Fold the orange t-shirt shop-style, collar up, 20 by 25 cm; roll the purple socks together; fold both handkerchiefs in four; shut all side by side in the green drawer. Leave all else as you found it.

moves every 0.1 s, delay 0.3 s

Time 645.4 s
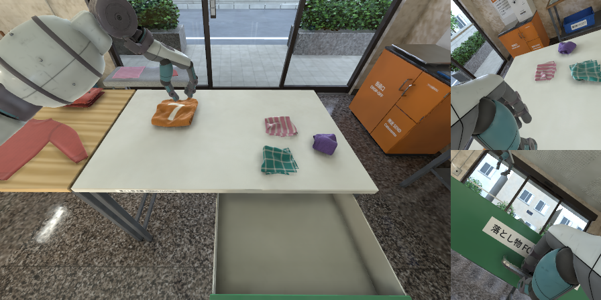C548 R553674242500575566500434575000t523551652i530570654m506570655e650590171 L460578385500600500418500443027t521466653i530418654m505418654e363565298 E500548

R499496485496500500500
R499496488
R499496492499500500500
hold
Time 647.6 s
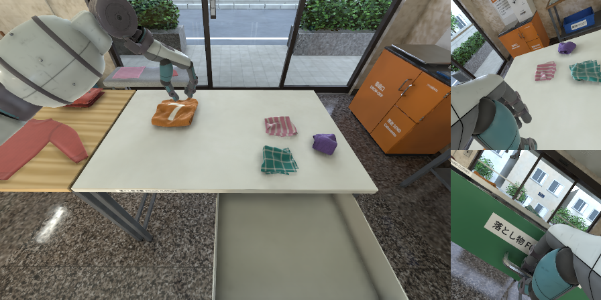C548 R553674231500587550500450587001t523550652i530572655m506570655e653584172 L460578385500600500418500443027t521466653i530418654m505418654e363565298 E500548

R506472486504492501500t500491500i500506499m500505498
R509474492505489502500t499487501i500509500m500509499
R511477497506487503500i500505500
R512479499507485503500m500503500
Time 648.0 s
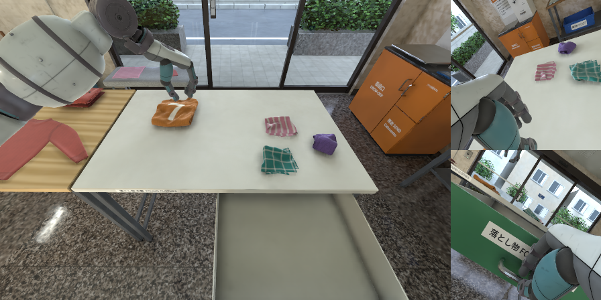C548 R553667227499586550499450586005t522548652i530574654m506573655e656579173 L460578385500600500418500443027t521466653i530418654m505418654e364565298 E500548

R513480499508485503500
R513480499508485503500t500499500
R512481500508485502500
R512481500507486502500
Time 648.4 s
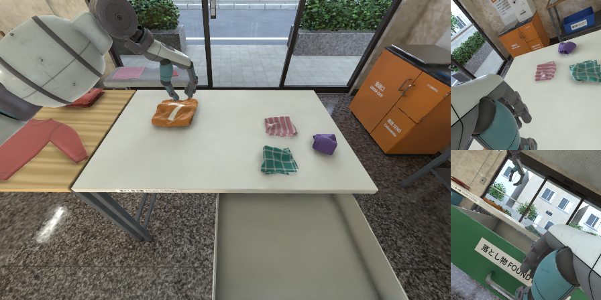C548 R557657225486582556485442580026t521536653i530582654m506582654e664565187 L460578385500600500418500443027t521466653i530418654m505418654e363565298 E500548

R513481501507486503500
R513480504507485503500
R514479509507485502500
R516480520506487502500
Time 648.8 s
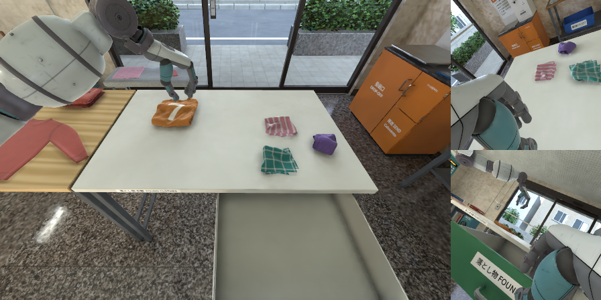C548 R562648225471575560471433569026t521535653i530582654m506582654e669553203 L460578385500600500418500443027t521466653i530418654m505418654e363565299 E500548

R517481530505490501500
R515485536502494500500
R512488539500497499500
R511491541499499499500
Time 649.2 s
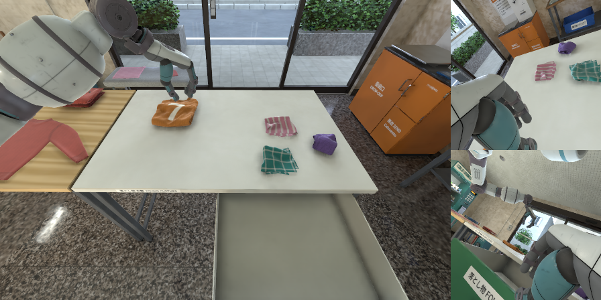C548 R567639230455568559461426555026t521535653i530582654m506582654e670539221 L460578385500600500418500443027t521466653i530418654m505418654e363565299 E500548

R511491541499500499500
R511492541499501499500
R511492541499501498500
R511493538499501498500
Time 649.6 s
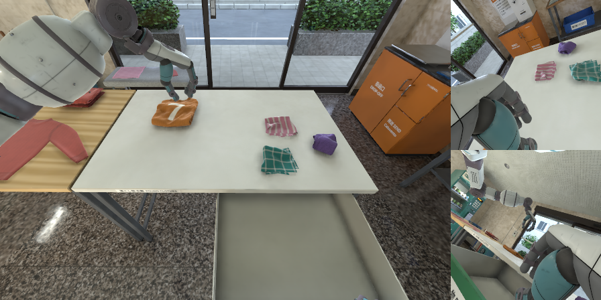C548 R573633246452568556457426552026t521535653i530582654m506582654e667525236 L460578385500600500418500443027t521466653i530418654m505418654e363565298 E500548

R509493533
R508495526499501499500
R506496520
R503498511
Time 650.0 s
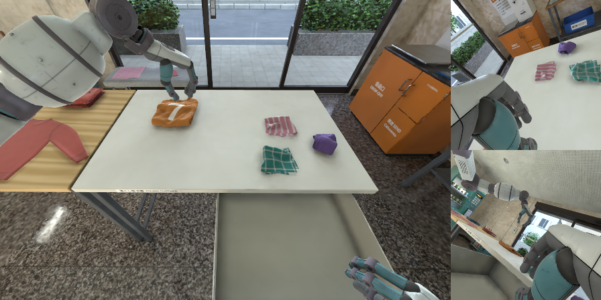C548 R577630263453570554455428554026t521535653i530582654m506582654e663513245 L460578385500600500418500443027t521466653i530418654m505418654e363565298 E500548

hold
hold
hold
E492508
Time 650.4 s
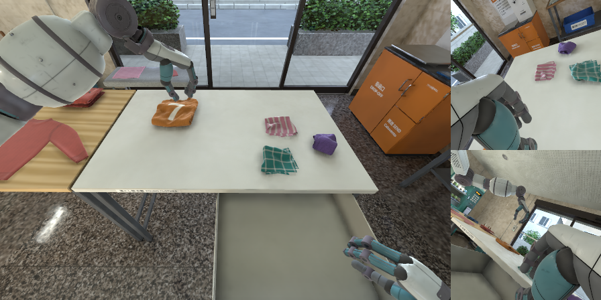C548 R580628272454571554455429555026t521535653i530582654m506582654e661508248 L460578385500600500418500443027t521466653i530418654m505418654e363565298 E500548

E472528
E450552
E440564
E450553
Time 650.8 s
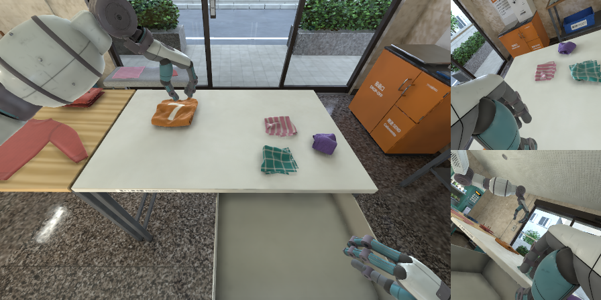C548 R580628272454571554455429554026t521535653i530582654m506582654e661508249 L459578385500600500418500443027t521466653i530418654m505418654e363565298 E500548

hold
hold
hold
hold
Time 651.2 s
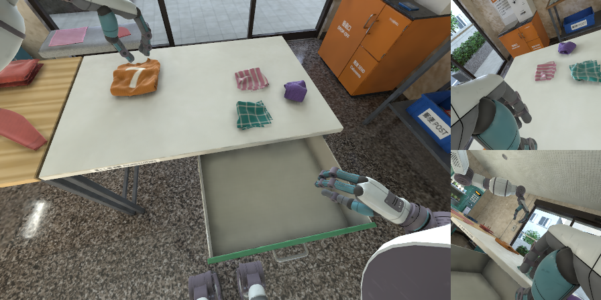C561 R569624292444571543444429543026t521535653i530582654m506582654e653504287 L427574376500600500432500426027t521466653i530418654m505418654e352561271 E488561

hold
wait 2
Re497500505
Re491500515
Re485503523
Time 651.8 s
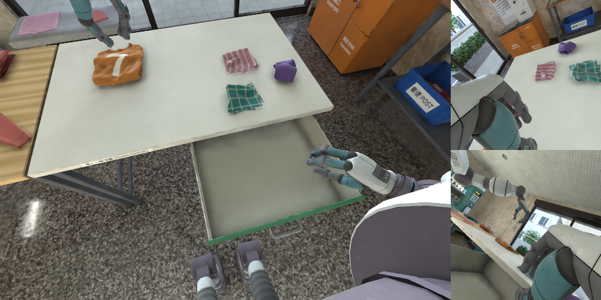C564 R566624296442571540442429541026t521535653i530582654m506582654e650503295 L420573374500600500436500423027t521466653i530418654m505418654e350561265 E485564

Re483503526
Re482504526
Re481505526
Re479506527
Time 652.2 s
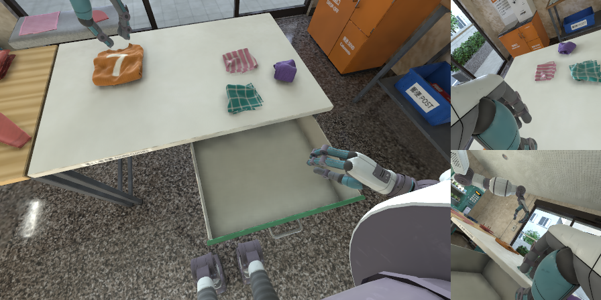C564 R566624296442571540442429541026t521535653i530582654m506582654e647503300 L420573374500600500436500423027t521466653i530418654m505418654e350561265 E485564

Re477507528
R500500500e476510527
Re475510527
Re474512526
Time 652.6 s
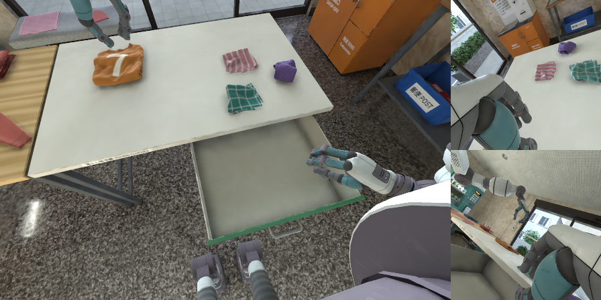C564 R566624296442571540442429541026t521535653i530582654m506582654e638506312 L420574374500600500436500423027t521466653i530418654m505418654e350561265 E485564

Re473512526
Re472514525
Re470516525
Re470518524
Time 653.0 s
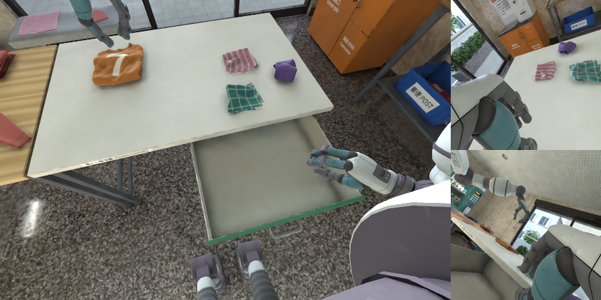C564 R566623296442571540442429541026t521535653i530582654m506582654e628510323 L420573374500600500436500423027t521466653i530418654m505418654e350560265 E485564

Re469518522
Re469520520
Re467521520
Re473518515
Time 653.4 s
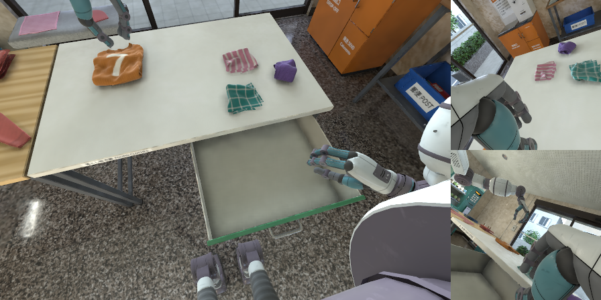C564 R566624296442571540442429541026t521535653i530582654m506582654e615517334 L420573374500600500436500423027t521466653i530418654m505418654e350561265 E485564

hold
hold
hold
hold
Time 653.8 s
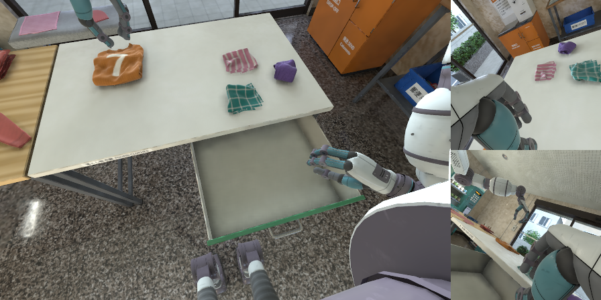C564 R566624296442571540442429541026t521535653i530582654m506582654e601525342 L420574374500600500436500423027t521466653i530418654m505418654e350561265 E485564

hold
R494498510499501498500t500497500i500502500m500502500e500484498
R488496521498503497500t500493500i500506500m500506500e503466495
R482493530497504496500t500491500i500509500m500509500e508450488
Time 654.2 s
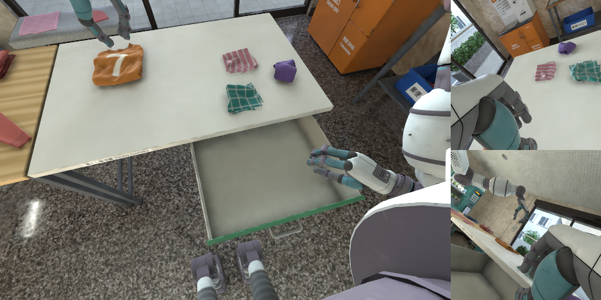C564 R566624296442571540442429541026t521535653i530582654m506582654e601525342 L420573374500600500436500423027t521466653i530418654m505418654e350561265 E485564

R479492535496504496500t500490500i500509500m500509500e513441482
R478491540495505495500e516439475
R477491543495506495500e519442471
R477491543495506494500e520448468
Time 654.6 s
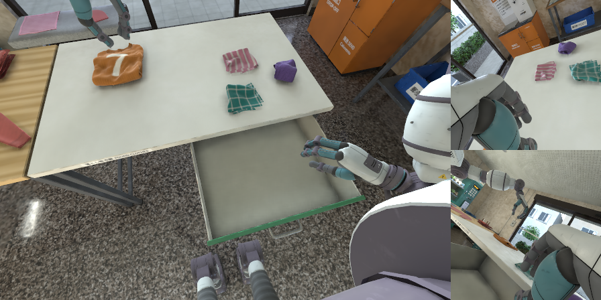C564 R562622304446574540441433545038t521529653i530587654m506587654e603513339 L420573374500600500436500423027t521466653i530418654m505418654e350560265 E485564

R476490543495506494500e522457466
R476490544495506495500e524467467
R476490544495505495500e524477469
R476491544495506494500e524485473
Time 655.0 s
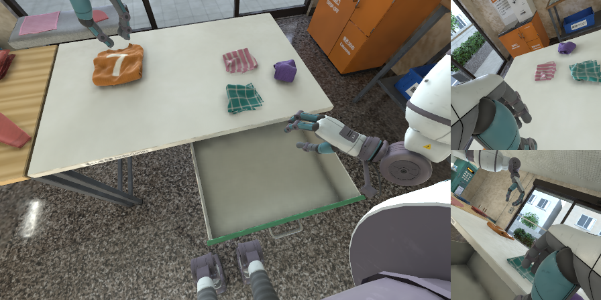C564 R552620322455581538440441554050t521523653i530593654m506593654e610489328 L420574374500600500436500423027t521466653i530418654m505418654e350561265 E485564

R476491544495507494500e520493480
R476491544494508494500e511497489
R476492544493509494500e499497499
R476494542492510494500e484494509
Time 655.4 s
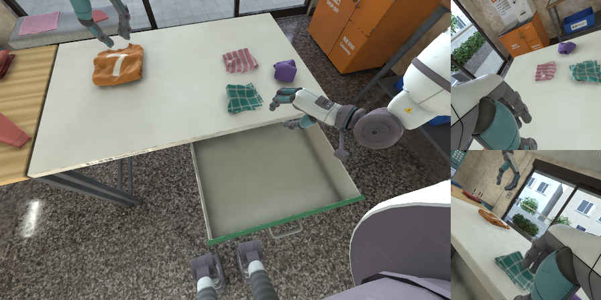C564 R542617341465587535440451563050t521522653i530593654m506593654e620479315 L420573374500600500436500423027t521466653i530418654m505418654e350561265 E485564

R476497538491511494500e471490516
R478498535491512495500e465488518
R480499532491513495500e461488518
R482499530491513494500e460487516
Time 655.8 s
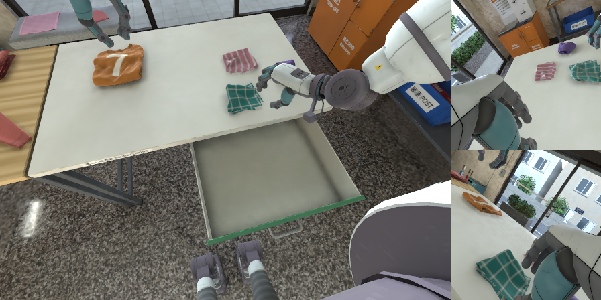C564 R532614359477593529446463575050t521522653i530593654m506593654e619477314 L420574374500600500436500423027t521466653i530418654m505418654e350561265 E485564

R482499529491512494500e459488514
R483499528491511495500e466493512
R485500525492510496500e479501511
R488500520494508497500e491507509
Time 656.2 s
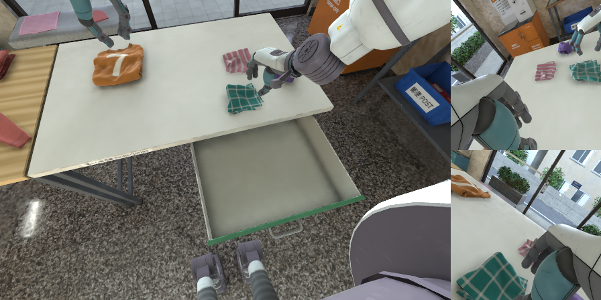C564 R525614372489598518459479589050t521522653i530593654m506593654e603471322 L420574374500600500436500423027t521466653i530418654m505418654e350561265 E485564

R492500515496506498500e496508507
R496500508498503499500e499506504
Re501502501
hold
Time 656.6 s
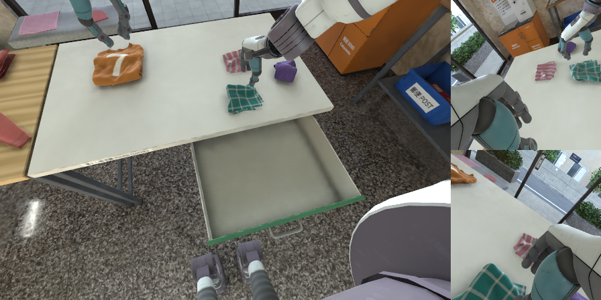C564 R518614382497600507471493595050t521522653i530593654m506593654e593471326 L420574374500600500436500423027t521466653i530418654m505418654e350561265 E485564

hold
hold
R501499501e502501500
R503498501e505500498
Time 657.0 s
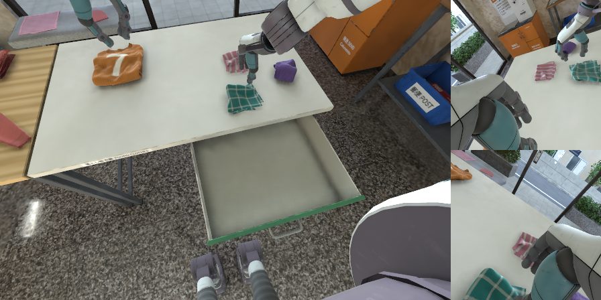C564 R517613384498600505474495596050t521522653i530593654m506593654e593472327 L420573374500600500436500423027t521466653i530418654m505418654e350561265 E485564

R505498501501501500500e507501498
R507497501e510503497
R508495503501500500500e513502495
R511495504502500500500e515503494
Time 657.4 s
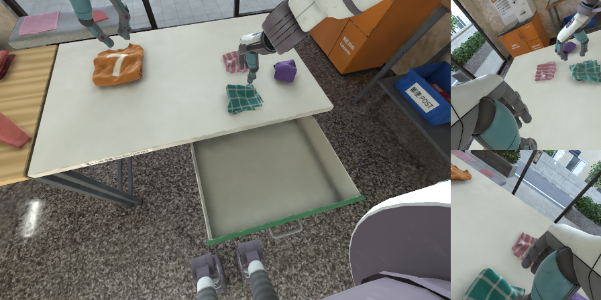C564 R518613385498600505473495596050t521522653i530593654m506593654e594472327 L420574374500600500436500423027t521466653i530418654m505418654e350561265 E485564

R513494504e518503493
R514492503502501500500e522503491
R516492503502501500500e523505490
R518493503503501500500e524507489
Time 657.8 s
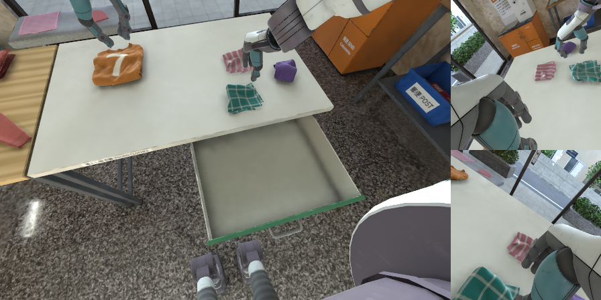C564 R521611386498600507474493596050t521522653i530593654m506593654e599473325 L420573374500600500436500423027t521466653i530418654m505418654e350561265 E485564

R519492504503501500500e526507488
R519491503503501500500e528509487
R521491503503501500500e530510485
R522492502503501500500e532513483
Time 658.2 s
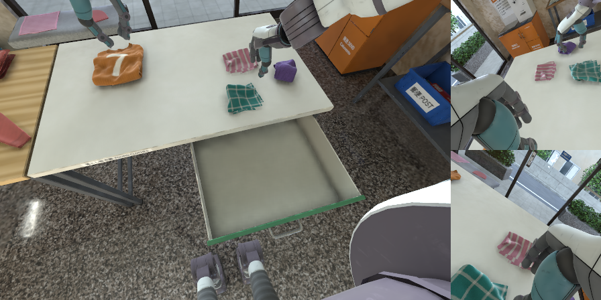C564 R528608387498599510475490596050t521522653i530593654m506593654e609475321 L420573374500600500436500423027t521466653i530418654m505418654e350561265 E485564

R522492502503501500500e532514482
R523492501503501500500e532516481
R523492501503501500500e532518480
R523494499503501500500e532521479
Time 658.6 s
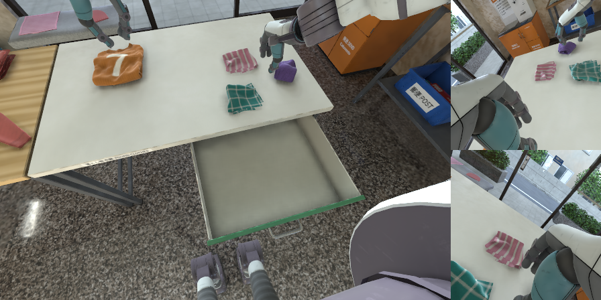C564 R537604389498599515477485596050t521522653i530593654m506593654e622479314 L420574374500600500436500423027t521466653i530418654m505418654e350561265 E485564

R523495499503501500500e531523478
R523495498504501500500e530526477
R522496497504501500500e530528476
R520496496503501500500e530530475
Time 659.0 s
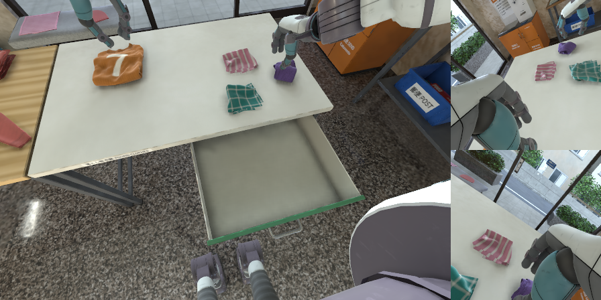C564 R546601389498598519478481596050t521522653i530593654m506593654e636487306 L420574374500600500436500423027t521466653i530418654m505418654e350561265 E485564

R519497496503502500500e527532476
R518499496503502501500e526534475
R517499495503501501500e524536474
R515500494503501500500e522537475
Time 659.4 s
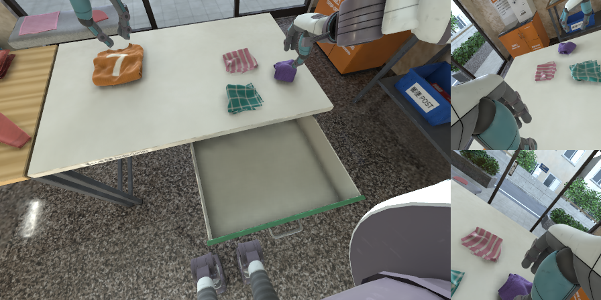C564 R556599388499597524479476595050t521522653i530593654m506593654e649499295 L420573374500600500436500423027t521466653i530418654m505418654e350561265 E485564

R514501494503501500500e519539476
R513502494503501500500e516540476
R511503494503500501500
R508503493502500501500
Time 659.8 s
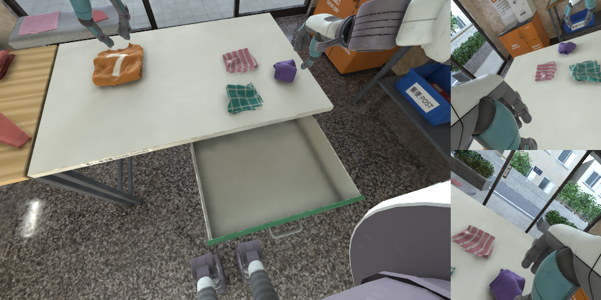C564 R563599387498596529482471594050t521522653i530593654m506593654e659514284 L420574374500600500436500423027t521466653i530418654m505418654e350561265 E485564

R506502493502501501500
R505503493502501501500
R504504494502500501500
R503504494502500501500e501537483
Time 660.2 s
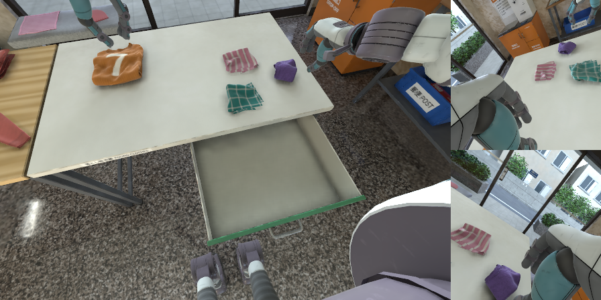C564 R568599384497595532482468593050t521522653i530593654m506593654e665532274 L420573374500600500436500423027t521466653i530418654m505418654e350560265 E485564

R501504494502500500500e500537484
R500504495502500500500e497539486
R499503495502500501500e495537487
R498504495502500501500e494535488
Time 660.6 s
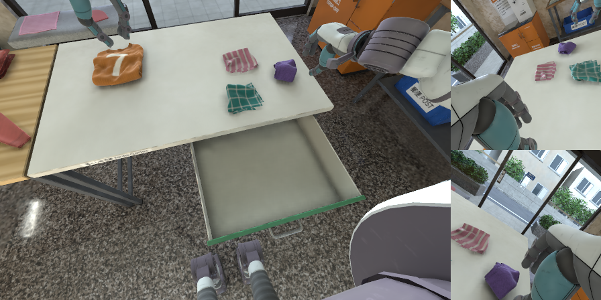C564 R569600381496594535484465592050t521522653i530593654m506593654e667549266 L420573374500600500436500423027t521466653i530418654m505418654e350560265 E485564

R497503496502500501500e493533489
R496503496e493532490
R496502496501500501500e492529492
R496502496501500501500e492527492
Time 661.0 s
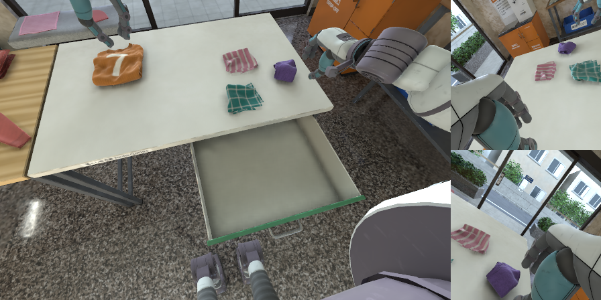C564 R569602379495592538484462591050t521522653i530593654m506593654e665565260 L420573374500600500436500423027t521466653i530418654m505418654e350561265 E485564

R496502497e492524494
R496501498501499501500e492521494
R497501498e493519494
R497501498501500500500e493517496
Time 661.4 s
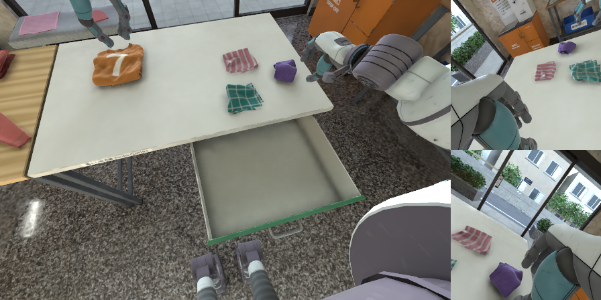C564 R567603377494592540484460590050t521522653i530593654m506593654e662577257 L420574374500600500436500423027t521466653i530418654m505418654e350561265 E485564

R497502498501500500500e494514497
R497501499e496510497
R498500499501500501500e496508497
Re498505498
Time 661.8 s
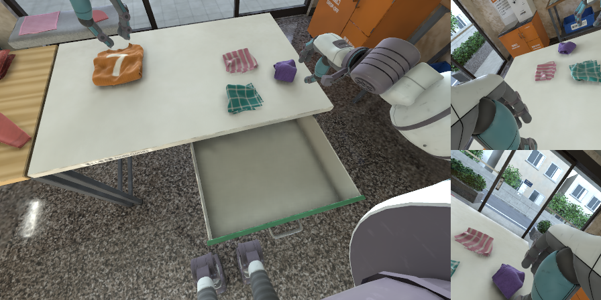C564 R566603377493591541484459590050t521522653i530593654m506593654e658586255 L420574374500600500436500423027t521466653i530418654m505418654e350561265 E485564

hold
hold
hold
hold
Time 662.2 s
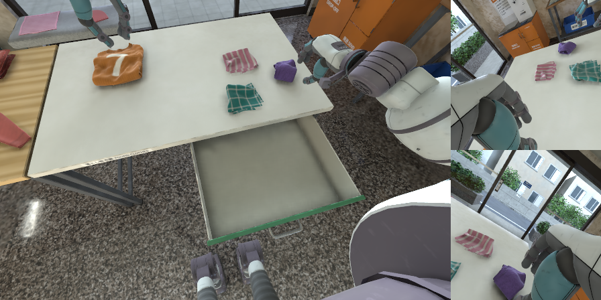C564 R565604376492591542484458589050t521522653i530593654m506593654e657589253 L420573374500600500436500423027t521466653i530418654m505418654e350561265 E485564

R498501505498501500500t500497500i500503500m500503500
R497502510497501500500t500494500i500507500m500507500
R497503515495502499500t500491500i500510500m500510500
R497503517494503499500t500489500i500511500m500511500
R496502519494503499500t500489500i500511500m500511500
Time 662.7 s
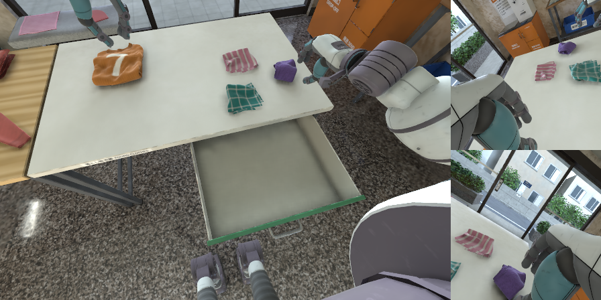C564 R564603377493591541485458590051t521522653i530593654m506594654e657589255 L420573374500600500436500423027t521466653i530418654m505418654e350561265 E485564

R496503520494503500500t500488500i500511500m500511500
R496504521494503500500t500488500i500511500m500511500
R495504521493503500500t500488500i500511500m500511500
R495504520493503499500t500489500i500509500m500511500
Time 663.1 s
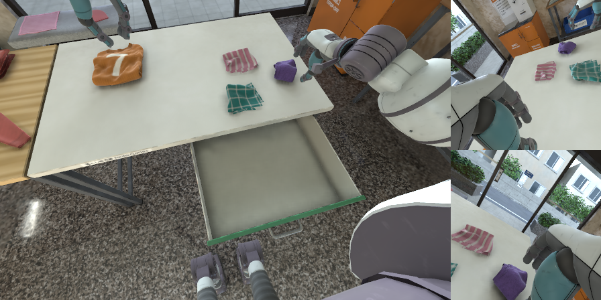C564 R563605383495594534488466593075t521510653i530606654m506606654e655587266 L420573374500600500436500423027t521466653i530418654m505418654e350560265 E485564

R496503520494503499500t500489500i500511500m500511500
R496503520494503499500t501491499i500508500m500510500
R496504521494503500500i500506499
R495505521494503500500
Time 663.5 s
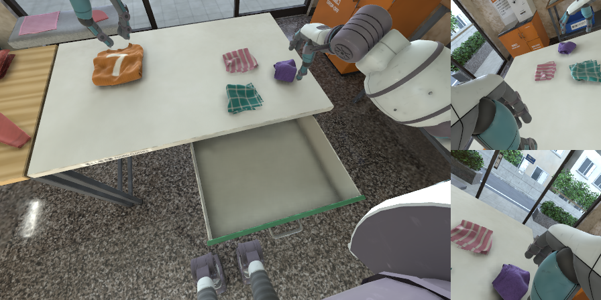C564 R561607392497597524492476597104t521495653i530620654m506620654e648590278 L420573374500600500436500423027t521466653i530418654m505418654e350560265 E485564

R496506520494503499500t500499500
R496507519494503499500
R497509517494503499500
R498513515495503500500
